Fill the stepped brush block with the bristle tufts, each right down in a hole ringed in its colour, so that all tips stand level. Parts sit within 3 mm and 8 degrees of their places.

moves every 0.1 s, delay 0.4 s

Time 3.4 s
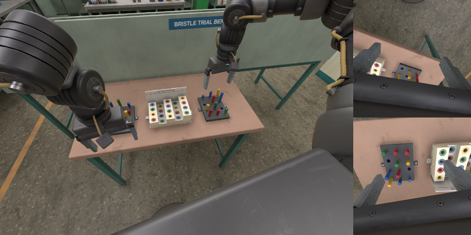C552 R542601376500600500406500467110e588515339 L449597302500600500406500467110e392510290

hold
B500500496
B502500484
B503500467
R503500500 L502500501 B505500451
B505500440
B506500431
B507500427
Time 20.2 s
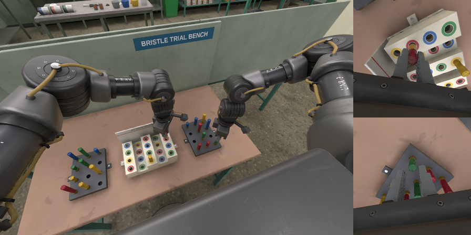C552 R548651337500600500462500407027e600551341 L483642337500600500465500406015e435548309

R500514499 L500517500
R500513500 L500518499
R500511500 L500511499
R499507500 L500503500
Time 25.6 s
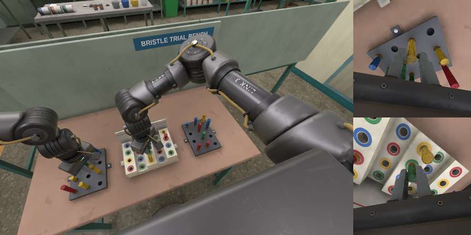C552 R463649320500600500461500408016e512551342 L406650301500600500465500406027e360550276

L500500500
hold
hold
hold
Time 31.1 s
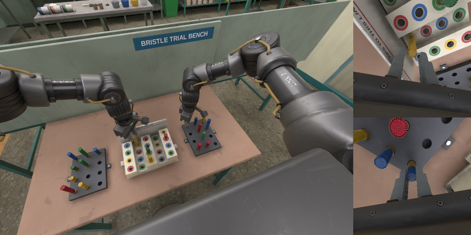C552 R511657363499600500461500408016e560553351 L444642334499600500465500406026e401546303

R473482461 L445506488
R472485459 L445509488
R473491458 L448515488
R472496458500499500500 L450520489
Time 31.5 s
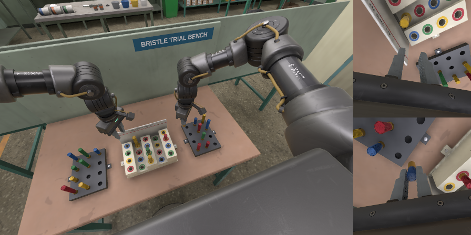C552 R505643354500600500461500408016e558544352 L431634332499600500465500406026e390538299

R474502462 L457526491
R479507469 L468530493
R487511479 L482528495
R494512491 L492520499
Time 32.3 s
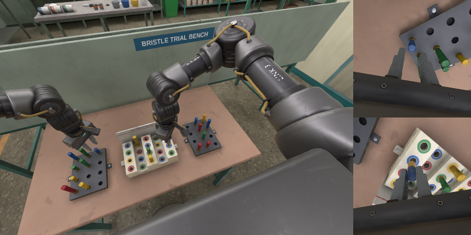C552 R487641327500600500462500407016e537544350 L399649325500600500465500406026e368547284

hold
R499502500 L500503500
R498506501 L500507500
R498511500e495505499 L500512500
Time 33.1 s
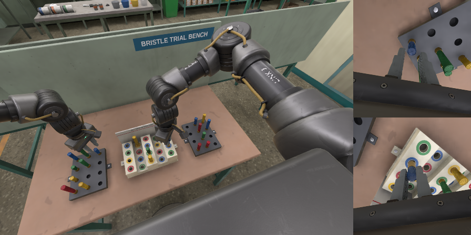C552 R486644327500600500462500408016e535547350 L398653325499600500465500406026e367550284

R500505500 L500508501
R500503500
R500501500 L500502502
hold
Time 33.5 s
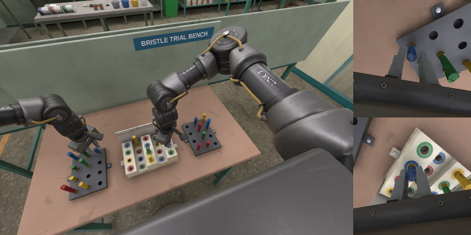C552 R486648328500600500462500408016e534549350 L398658325499600500465500406026e368553285

R500501500500500500511 L500500500500500500473
hold
hold
L500499500
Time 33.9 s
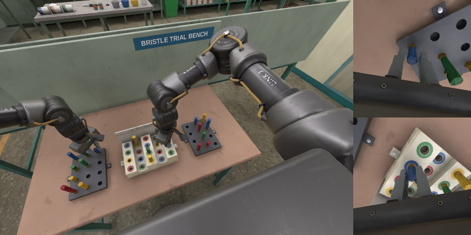C552 R486648327500600500462500408016e534549350 L398659325499600500465500406026e369555285

hold
hold
R500496500 L500495500
R500490500 L500486500
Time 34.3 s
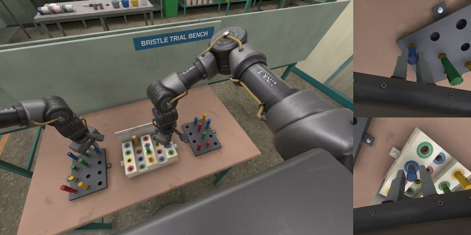C552 R486648327500600500462500408027e534549349 L398659325499600500465499406015e369555284

R501480500 L503472500
R503472499 L509459500
R511472500 L519450501
R526479502 L530451502e512466508
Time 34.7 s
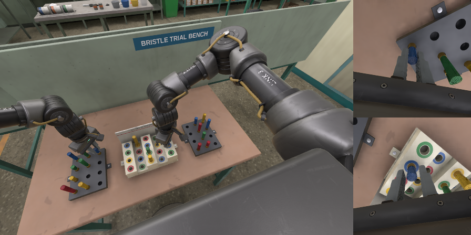C552 R486647327500600500462500408027e534549349 L398658325499600500465500406015e369554284

R539489505 L542457503
R547496506e544492504 L550466504
R549501506 L555475505
R549503506 L558483505
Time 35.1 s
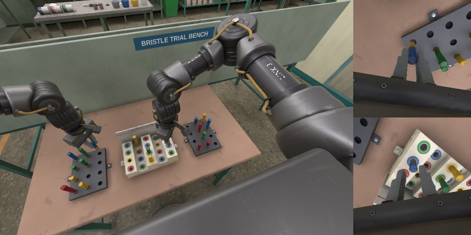C552 R489638328500600500462500407027e537542350 L403642325500600500465500406015e368545284

R549507505 L560491504500501499500
R549510505 L561497504
R548513505 L561504504
R545517505 L559512505
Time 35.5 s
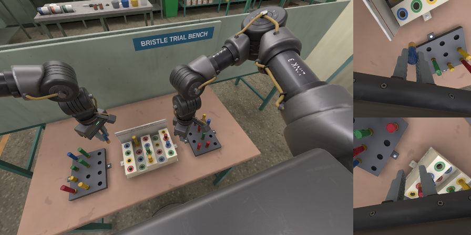C552 R506636330499600500462500408027e553539351 L422629326499600500465500406015e378535290

R538521504e537515491 L550522504
R527524503e524516493 L537530503e535521514
R514522502 L521530502
R505516500 L508524501
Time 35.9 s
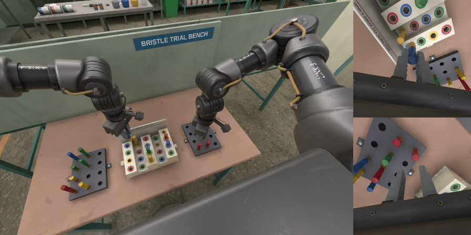C552 R525640332499600500462500408027e574543350 L446629328500600500464500407015e395535300

R501511500500501500500 L501516500
L499507499
hold
hold
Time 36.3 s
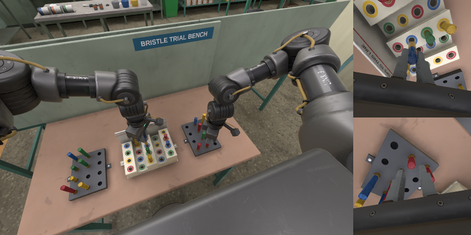C552 R535650332500600500462500407027e585549347 L460640329500600499464499407015e409543306

hold
R499503500 L499502500
R499507500 L499505501
R500511500 L500510500
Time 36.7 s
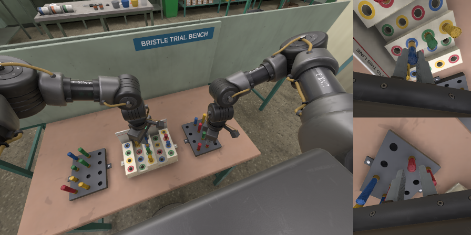C552 R536651333500600500461500408027e586551346 L460643329500600500464500407015e410546306

R500513500 L501514500
R500513500 L500517500
R500513499 L500517500
R500510500 L500511500
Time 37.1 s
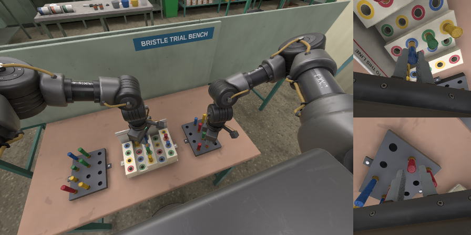C552 R536653333500600500461500408027e586552347 L460644329500600500464500407015e411547307

R500508501 L500503500
L500501500
L500499500
hold
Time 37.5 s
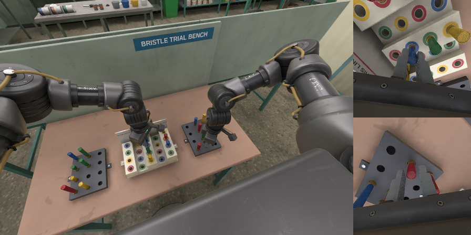C552 R535658333500600500461500408027e586556347 L460649330500600500464500407016e411551307

R500499499500500500473 L500499500501499500512
hold
R500500500 L500499500500500500500
hold
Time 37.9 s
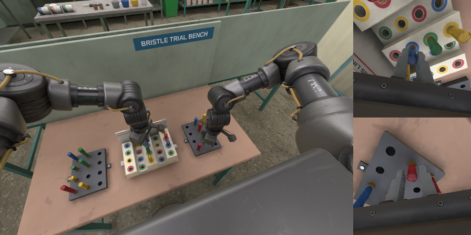C552 R536660333500600500461500408027e586558346 L460648329500600500464500407015e411551307

R500499500 L499498500
R500491500 L499493500
R499481500 L499485499
R495466500e497473503 L499475498
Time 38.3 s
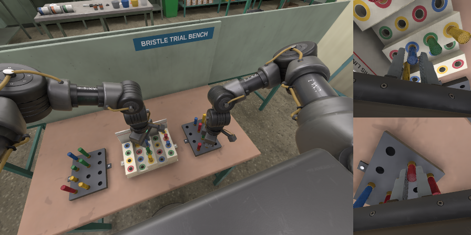C552 R536660333500600500461500408016e586558347 L460648329500600500464500407027e411551307

R490456499 L495469495
R480451500 L484474488
R471453501 L471485479
R460457502 L462494473
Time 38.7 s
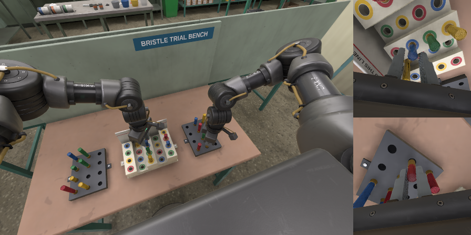C552 R535655333500600500461500408016e586555346 L460644329500600500464500407027e411548306

R453465503e455469505 L458498470
R448474503 L458500469
R446482503 L458501469
R444490503500500500500 L459501469
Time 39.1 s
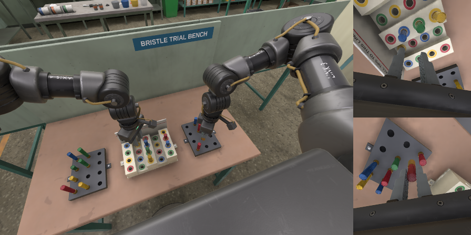C552 R526636333499600500461500408016e580541348 L452635323500600500464500407027e403541304

R443496503 L458501469500499500500
R441500504e444500496 L458501469
R441502504e445501493 L457503469
R441505504 L458505469
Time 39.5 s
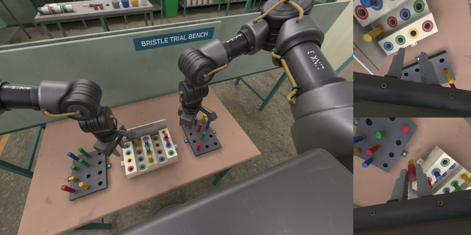C552 R506626335500600500461500408016e562532350 L436636312500600501464501407027e386540296

R443510503 L459508469e463503462
R446517502 L461511471
R449522503 L463515472
R460528503 L470519477
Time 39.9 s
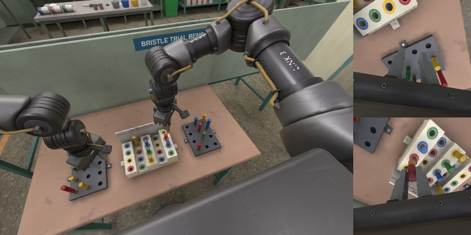C552 R483626336501600500461500408016e540531349 L419636299500600501465501406027e369541284

R472531502 L478521483
R487528502 L488518491
R497520501 L497513497
R502510501 L501507501
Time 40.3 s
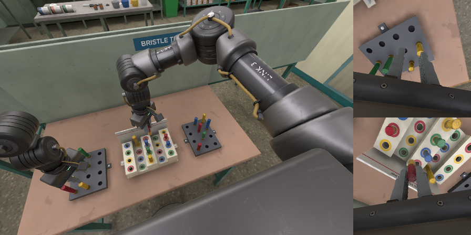C552 R462633338501600499461500408016e519537344 L403641288500600501465501406027e355543269

hold
L500500500
hold
hold
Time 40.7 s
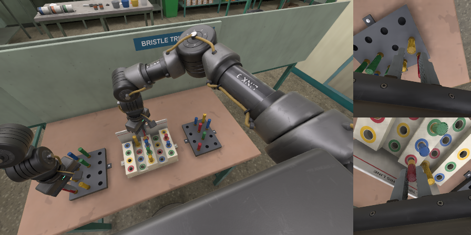C552 R457643338500600500461500408016e511546341 L399648285500600500465500406027e351549262

R500502500 L500503500
R501504500 L500506501
R501509500e497502498 L500511501
R500513500e497505499 L499513500
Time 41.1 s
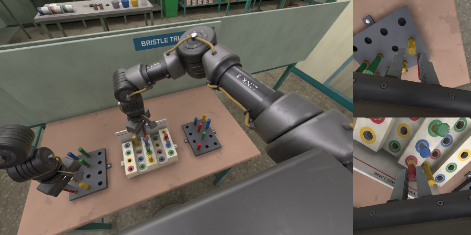C552 R457643338500600500461500408016e511546341 L399648285500600500465500406027e351550263

R500517500 L499514499
R500518500 L500512500
R500512500 L501510500
R500504500 L500507501
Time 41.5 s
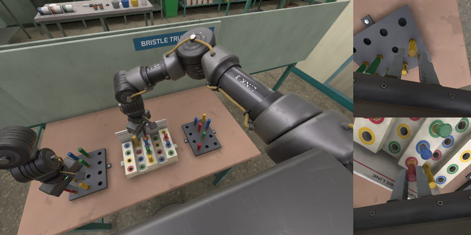C552 R457646338500600500461500408016e511547341 L399651285500600500465500406027e351552263

R500502500
R500501500
L500500500
hold
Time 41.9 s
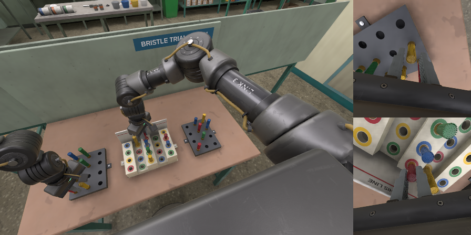C552 R456649339500600501461500408016e510550341 L399656285500600501465500406027e351556264

R500500500500500500511 L500500500500500500473
hold
hold
hold
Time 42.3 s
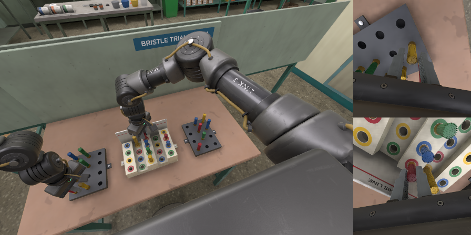C552 R457648338500600500461500408016e510549341 L399656285500600500465500406027e351556263

hold
hold
R500496500 L501497500
R500488500 L500493500
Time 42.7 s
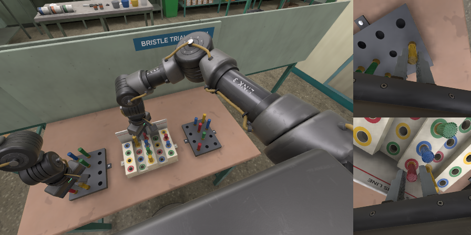C552 R457649338500600500461500408027e510550341 L399657285500600500465500406015e351556263

R502478500 L501485500
R505469501 L503477501
R516470503 L509472505e506477510
R531479508 L517472511
R545490513e541488516 L526475517
R552497516e547490516 L531480521
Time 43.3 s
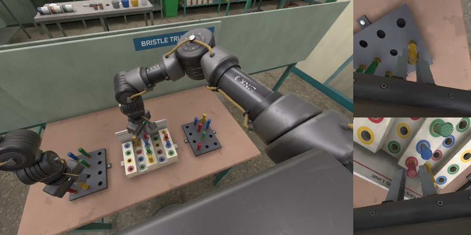C552 R457644338500600500461500408027e511547341 L399654285500600500465500406015e351554262

R555499516 L534485522
R555501514 L534489522
R553500513 L534492522
R553500513 L535495522
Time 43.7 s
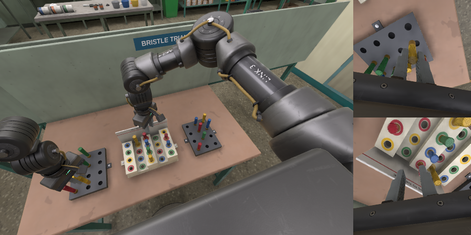C552 R467635341500600500461500408027e522540346 L405643289500600501465501406015e355546269

R554501515e550496503 L536498522
R554503515e549495500 L536499523
R553506514500499500500 L534501522
R552509513 L531502520
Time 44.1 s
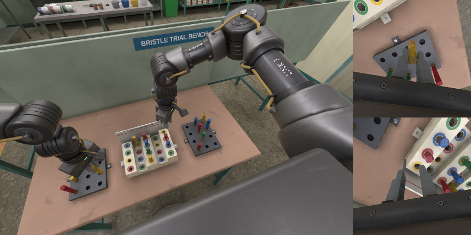C552 R489635346500600500461500408027e543538350 L418638297500600500465500406015e366542282

R547512513 L526505517
R539515510 L519508512
R527517507 L511510507
R514516503 L504510503
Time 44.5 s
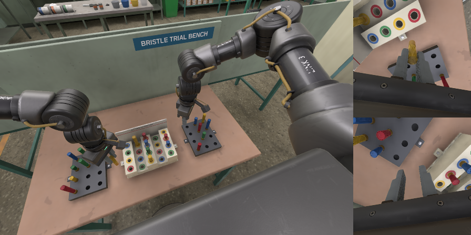C552 R510636352500600500462500408027e563536350 L432637306500600500465500406015e379542292

R504511501 L500507501
R500505500
hold
L500500499
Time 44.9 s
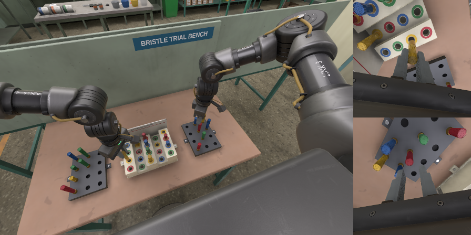C552 R526642356500600500462500407027e577541348 L440640311500600500465500406015e387545298

hold
R500500500
R500503500 L500502500
R500507499 L500505499e502501501
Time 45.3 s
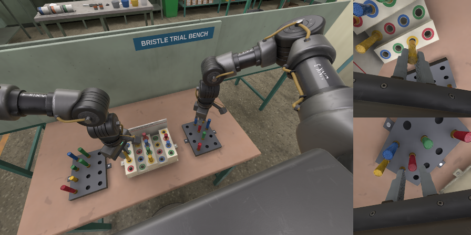C552 R527645357500600500462500407027e579543349 L441642312500600500465500406015e388546298

R500511499 L501510499
R500514499 L501514500
R500515500 L500517500
R500513500 L500517500
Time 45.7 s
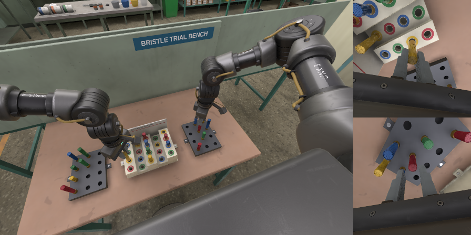C552 R527645357500600500462500407027e578543349 L441642312500600500465500406015e388547298

R500510500e497503501 L500511499
R500508500 L500504499
L500502499
L500500499
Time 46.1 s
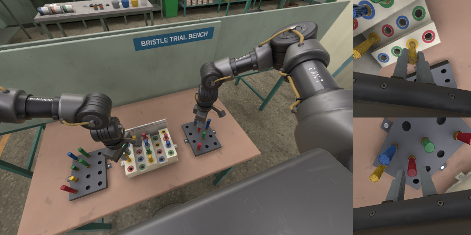C552 R527650357500600500462500407027e577547349 L441647312500600500465500406015e389550299

hold
hold
R500499500500500500473 L500500499499500500512
hold
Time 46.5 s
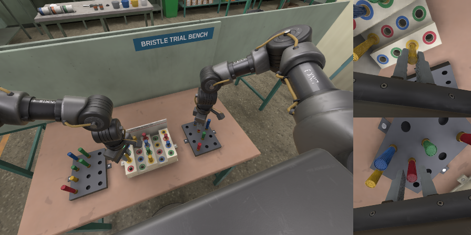C552 R527654356500600500462500407027e576549350 L441648312500600501465501406015e389551299

R500500500
hold
R500499499 L500499500
R500492500 L500495500
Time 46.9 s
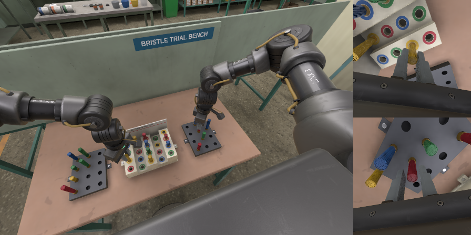C552 R527654356500600500462500407024e576548349 L441648312500600500465500406019e389551299

R499482500 L499490500
R497469498 L498482500
R493458494 L496478500
R485453490 L488477502
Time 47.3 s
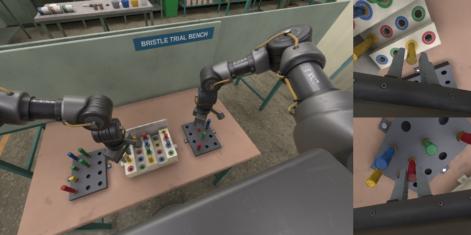C552 R527654356500600500462500407016e576548349 L441648311500600500465500406027e389551299

R477454485e485469499 L479481503
R469460480e475471500 L469488505
R462466477e467474500 L463496505
R458474474e462481501 L460500506
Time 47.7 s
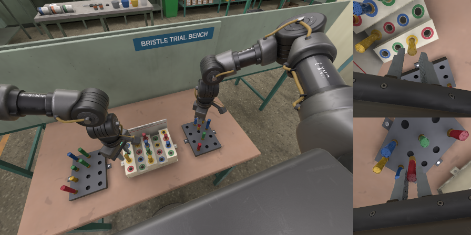C552 R526640355500600500462500407016e578541349 L440641312500600500465500406027e388546298

R456480473e456485500 L460500506
R455488471e451490499 L461500506
R454494471500501500500 L462501506
R453498470 L461501506
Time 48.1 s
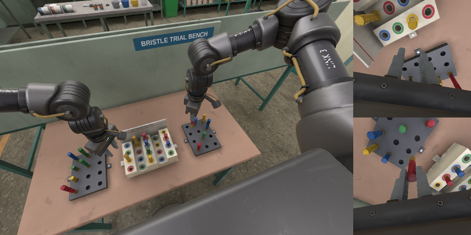C552 R513625347500600500462500407016e570530349 L428637314500600500465500406027e379541292

R454500470 L461501506
R456504472 L460502506
R460511475 L462503506
R471526481e462521494 L465504505
